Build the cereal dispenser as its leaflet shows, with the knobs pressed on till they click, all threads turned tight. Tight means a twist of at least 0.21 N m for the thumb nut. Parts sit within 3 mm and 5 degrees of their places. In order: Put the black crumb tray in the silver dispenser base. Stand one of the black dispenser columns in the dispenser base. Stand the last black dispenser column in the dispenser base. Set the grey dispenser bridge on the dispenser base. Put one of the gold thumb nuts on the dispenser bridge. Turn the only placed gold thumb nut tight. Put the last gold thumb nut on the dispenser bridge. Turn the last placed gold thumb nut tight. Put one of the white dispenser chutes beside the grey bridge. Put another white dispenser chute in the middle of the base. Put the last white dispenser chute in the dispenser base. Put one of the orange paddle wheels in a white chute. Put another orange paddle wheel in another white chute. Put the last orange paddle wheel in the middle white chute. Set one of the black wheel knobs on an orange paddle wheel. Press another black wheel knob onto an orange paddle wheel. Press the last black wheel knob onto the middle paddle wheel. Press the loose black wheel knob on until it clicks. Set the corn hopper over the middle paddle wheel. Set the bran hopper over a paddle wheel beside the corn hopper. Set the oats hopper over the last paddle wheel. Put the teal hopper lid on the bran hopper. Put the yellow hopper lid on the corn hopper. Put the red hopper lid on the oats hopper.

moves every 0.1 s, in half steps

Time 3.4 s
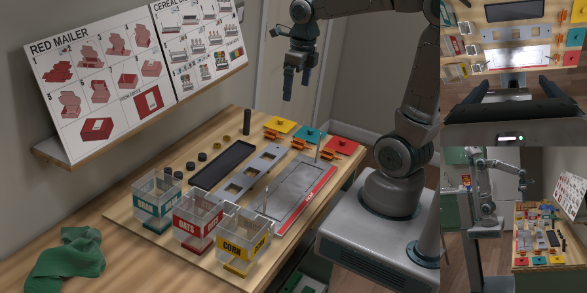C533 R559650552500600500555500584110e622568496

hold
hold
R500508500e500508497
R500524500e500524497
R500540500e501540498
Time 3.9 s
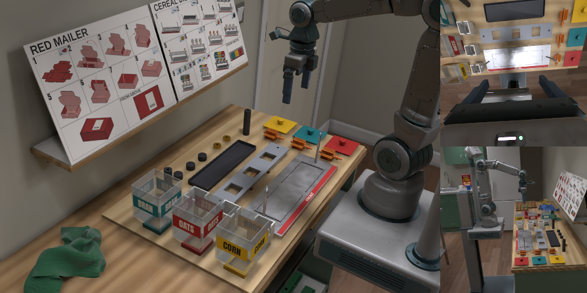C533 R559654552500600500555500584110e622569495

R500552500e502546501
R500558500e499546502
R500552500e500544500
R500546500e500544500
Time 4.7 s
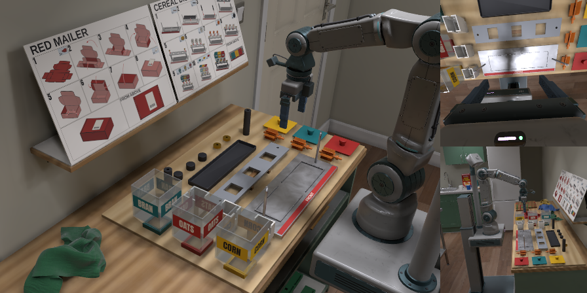C533 R559673552500600500555500584110e622588496

R500520500e503532497
R500506500
hold
hold
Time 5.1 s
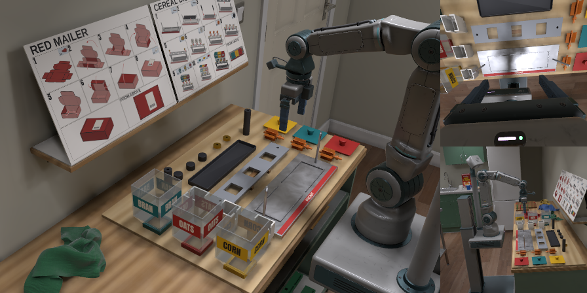C533 R559674552500600500555500584110e622592495

hold
hold
R483518514500484500500
R465536528500470500500
R448554545500454500500
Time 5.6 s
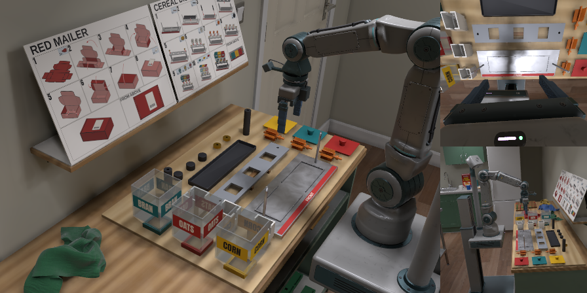C533 R556677555500600500546500589110e619591500

R441558549500444500488
R437562551499438502500
R436564553499438502500
R437564554502440501500
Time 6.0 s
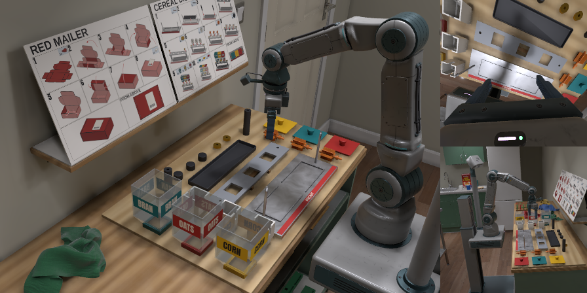C533 R544690565500600499507501600098e606594515

R436564553502440501500
R436564553502438501500
R434564554500438500500
R437564554502438501500
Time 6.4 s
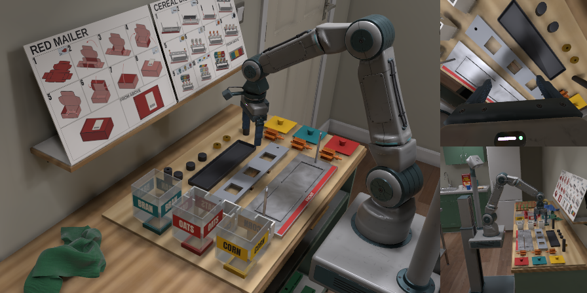C533 R531703576501600500465501594098e593601530

R436564553502438501500
R436562553502438501500
R437562551499440502500
R446562543499450502500
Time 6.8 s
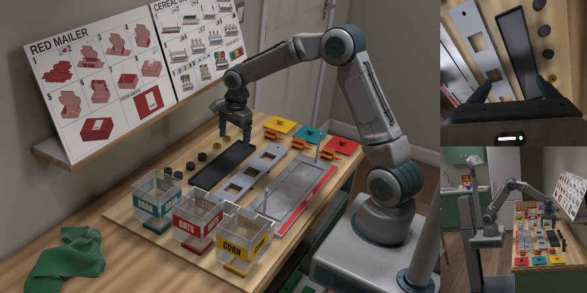C533 R518715586501600499429501571098e582612545

R460562534502462501500
R476558521502476501500
R489552509502488501500
R497532503
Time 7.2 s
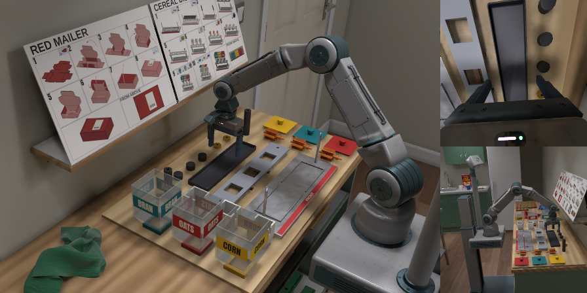C533 R513727591500600499417501555098e576622553

hold
hold
hold
hold
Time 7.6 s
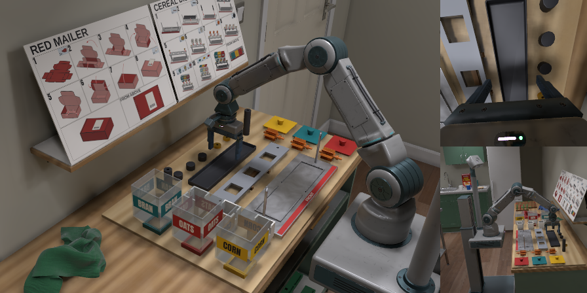C533 R513729591500600500417500555098e576622553

R502518501
R503534500
R503544500
R501538498
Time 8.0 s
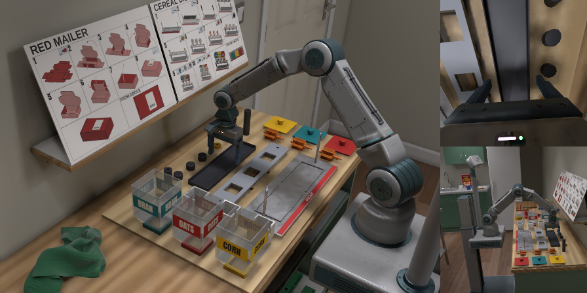C533 R513735591500600500417500555098e574624554

R501532498
R501526498
R500514500
hold
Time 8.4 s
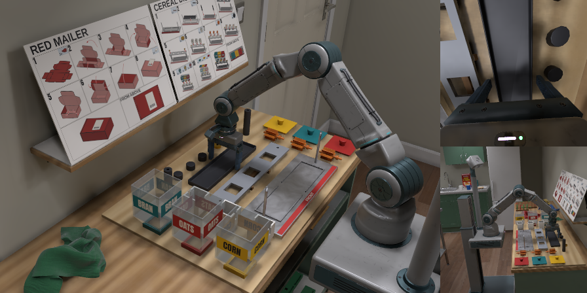C533 R513739591500600500417500555098e573627556

hold
R500500500500500500460
R500500500500500500460
R500500500500500500460
R500500500500500500490
R500500500500500500490
R500500500500500500490
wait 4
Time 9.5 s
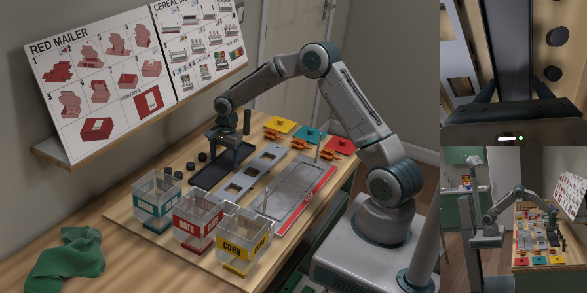C533 R513739591500600500417500555079e573627556

R503478497
R507456495
R523434486
R541432475
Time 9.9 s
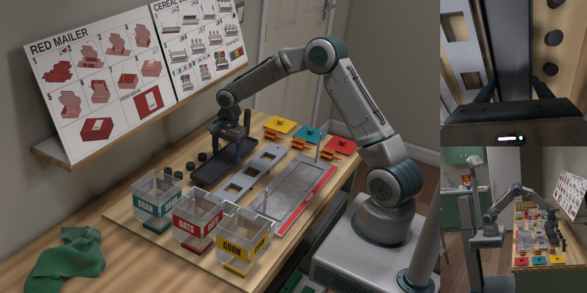C533 R516731589500600500417500555079e576622553

R564444460
R577464448
R588486442
R592496440
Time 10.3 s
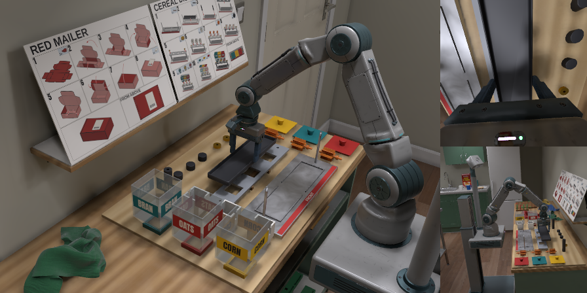C533 R531724579500600500417500555079e587610544

R595500440
R595498440
R594498438
R594500438
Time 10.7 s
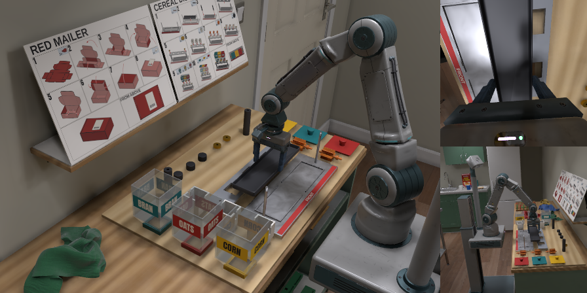C533 R550724566500600500417500555079e598601534

R594500438
R590502443
R565514459
R538526475
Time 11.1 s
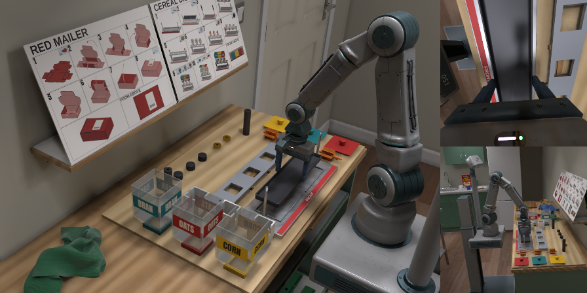C533 R566726556499600500417499556079e606596524

R514522491
hold
hold
hold
hold
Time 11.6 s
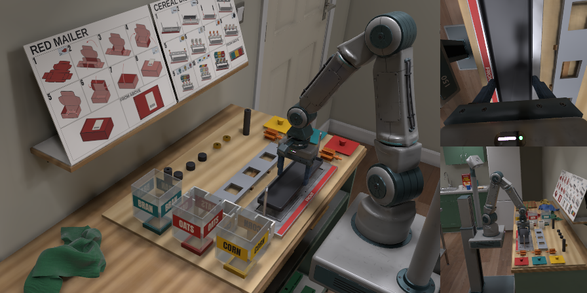C533 R567728555500600500417500555079e605596525

R503516500
R504530498
R504536498
R501528498
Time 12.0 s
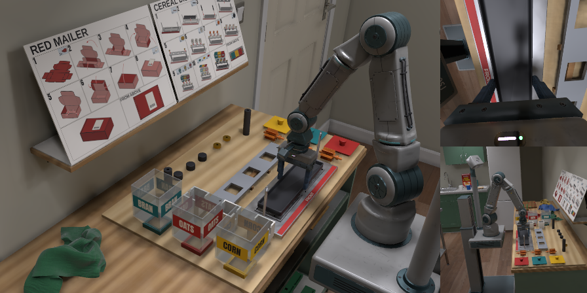C533 R567733555500600500417500555079e603598529

R501516498
R500506500
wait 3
R500502500
R500506500
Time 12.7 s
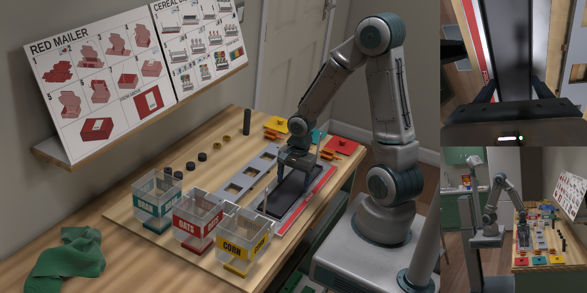C533 R567735555500600500417500555079e601599531

hold
hold
R499506502500500500517
hold
hold
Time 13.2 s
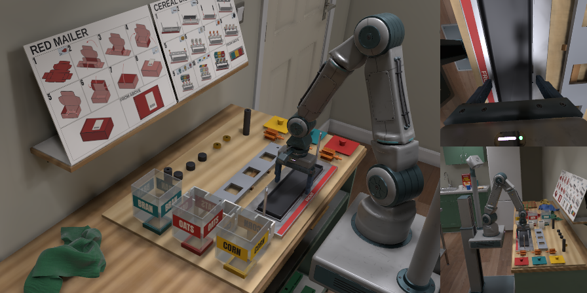C533 R567736555500600500417500555096e601599531

hold
R501494498
R500474500
R499452504
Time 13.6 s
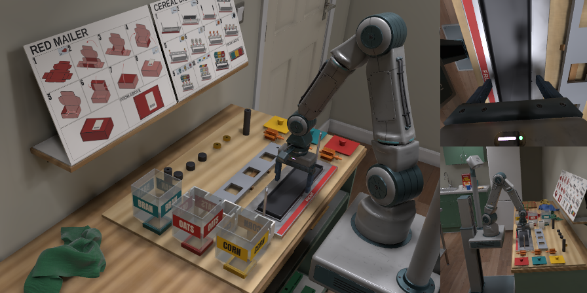C533 R567733555500600500417500555096e602599530

R493442523499504502500
R484446549499510502500
R474458581499516504500
R467466601498520506460
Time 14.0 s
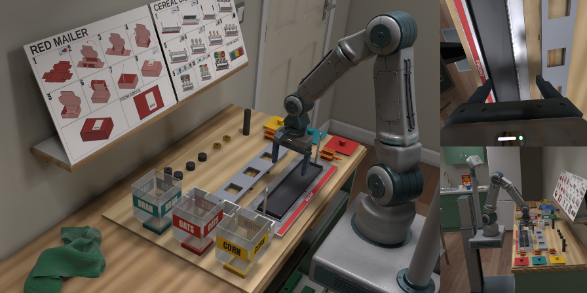C533 R564723567498600499421499562096e606597527

R465472610498524506460
R462472613496524505465
R464472612498522506500
R465472613498522506500
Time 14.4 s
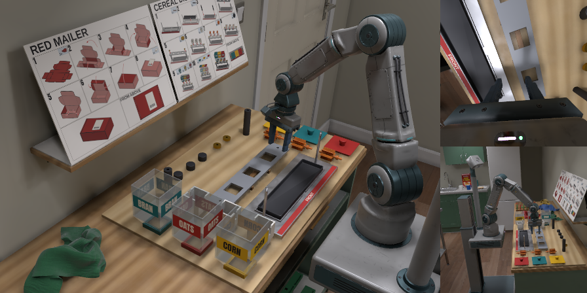C533 R556717589494600497432498573050e604601538

R464472612498522506500
R462472610498524506500
R464472612496524505500
R465472610496522505500
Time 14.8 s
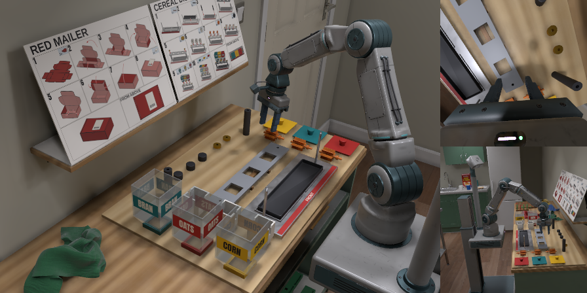C533 R549712612490599496445498584050e601609551

R464472612496522505500
R464472612498522506500
R464472612498522506500
R463474609498522506500
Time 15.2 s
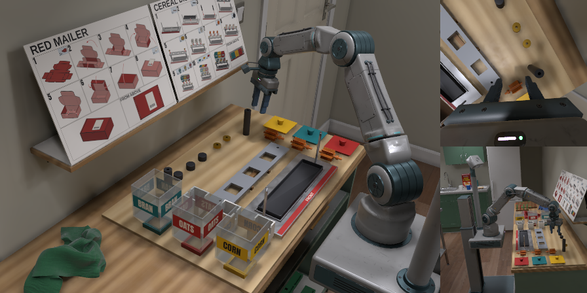C533 R542706634486599495458499591050e596621564

R467482599496520505500
R470496580496518505500
R478518550
R483534522
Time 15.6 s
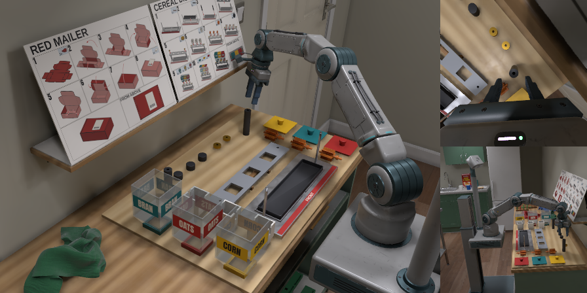C533 R537707648484598494468501595050e590637575

R492528506502502501500
hold
hold
hold
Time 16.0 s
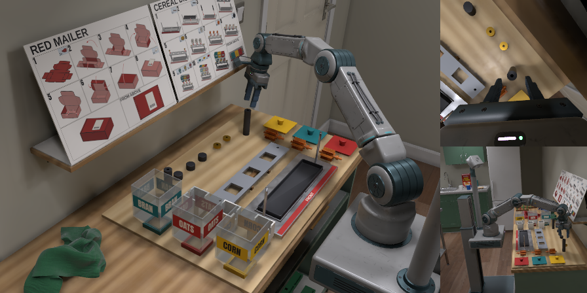C533 R536710648483598494469500595050e589639576

hold
R497524495
R495548490
R492564491
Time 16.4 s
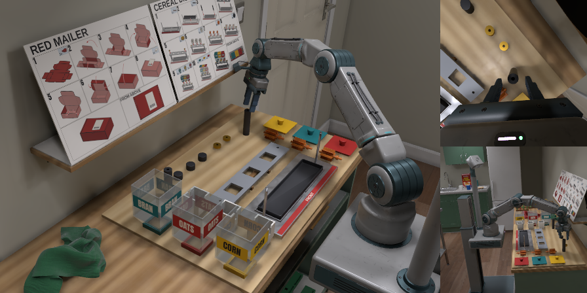C533 R536716647483598494469500595050e589639576

R491560495
R491552498
R493538499
R496520499
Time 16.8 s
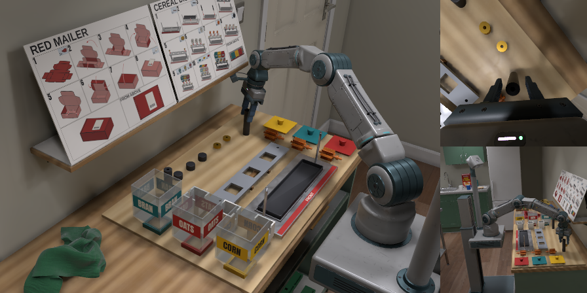C533 R534725647483598494468500595050e588643577

hold
hold
R500500500500500500460
R500500500500500500460
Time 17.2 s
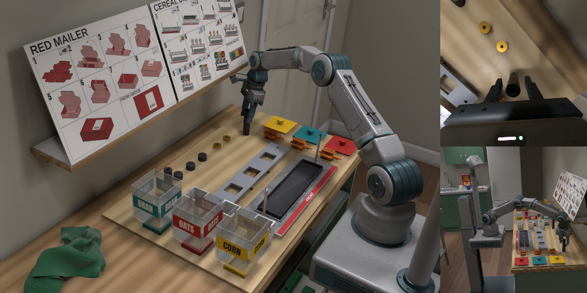C533 R534726647483598494469500595033e587643577

R500500500500500500460
R500500500500500500475
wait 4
R504478498
R507454495
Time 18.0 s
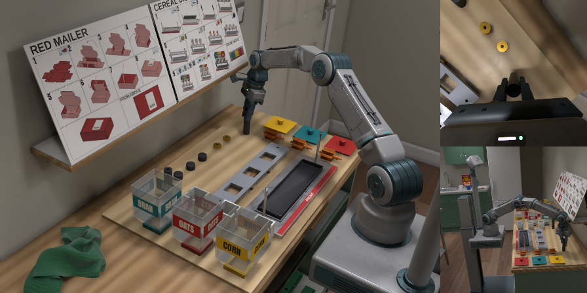C533 R534723646483598494468500595025e588642577

R516428485
R527418475500502500500
R536408468500504500500
R543406463500504500500
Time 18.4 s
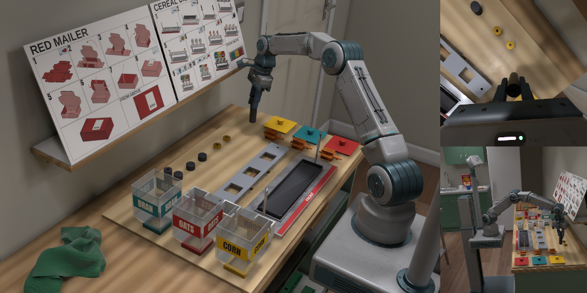C533 R540707641483598495470500595025e592631571

R544408459498504499500
R548414457498504499500
R551424454498504499500
R557436449500504500500
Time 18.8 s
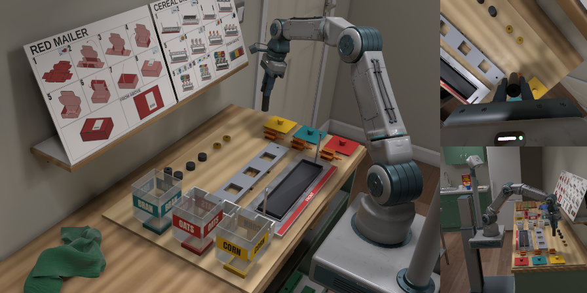C533 R550690633483598495473500596025e600617561

R563452443500504500500
R570464439500504500500
R573478434498504499500
R579488431498504499500
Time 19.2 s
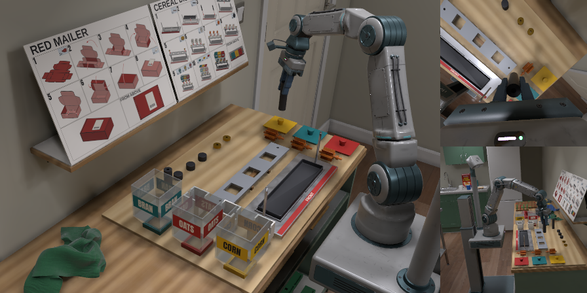C533 R564684620483598496476500597025e608605547

R582496428498504499500
R583498426500504500500
R584498425500504500500
R580502429
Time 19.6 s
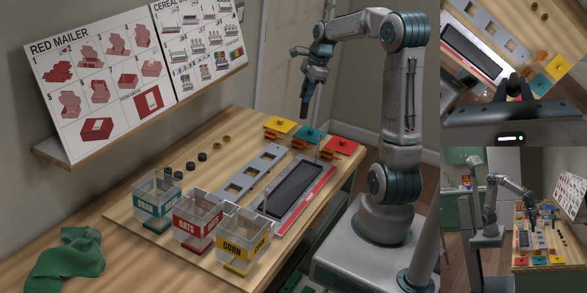C533 R580683605482598497479500598025e615597530

R562512448498502499500
R539520468498502499500
R517518486
hold
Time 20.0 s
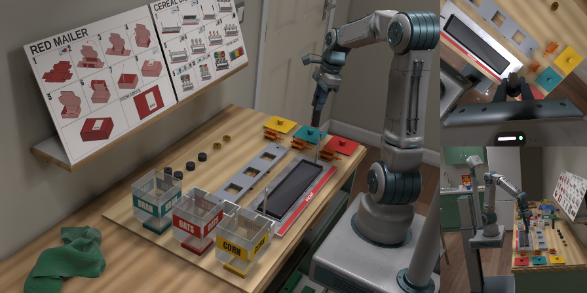C533 R587687599483598496480500598025e618594522

R501500498
hold
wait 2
R517506483
R532512469
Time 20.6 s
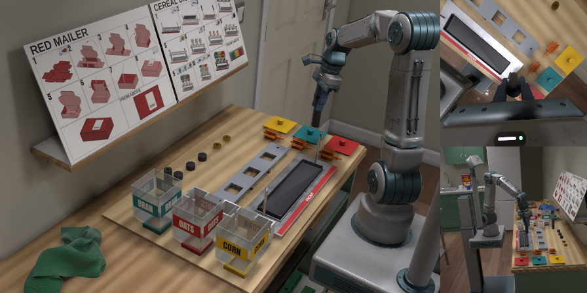C533 R588687598483598496480500598025e618594521

R531520471
R513522488
R501518498500500500500
hold
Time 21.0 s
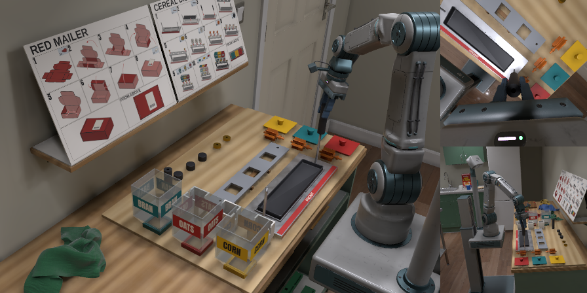C533 R592691594483598496480500598025e619593519

hold
hold
hold
R500508500
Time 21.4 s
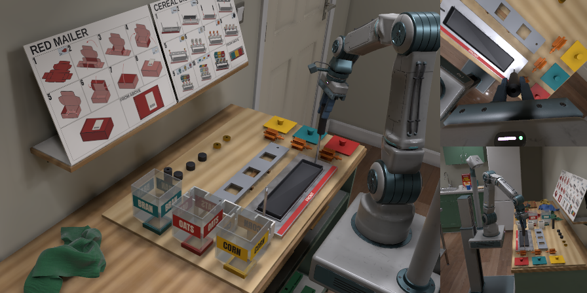C533 R592691594483598497480500598025e619593519

R500516500
R500518500
R500514500
R500508500
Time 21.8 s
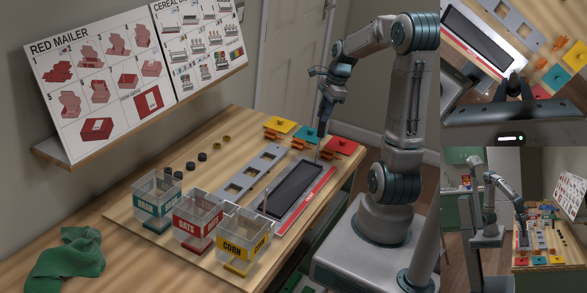C533 R592694594483598497480500598025e619594520

hold
hold
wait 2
R500522500
R500546500
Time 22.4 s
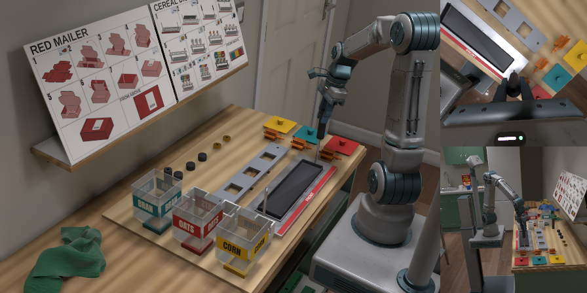C533 R592697594483598497480500598025e618594521

R500564500
R500566500
R500566500
R500566500
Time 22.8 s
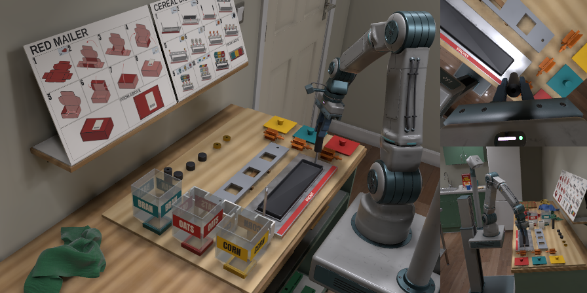C533 R592710594483598496480500598025e618596529

R500564500
R500558500
R500544500
R500530500
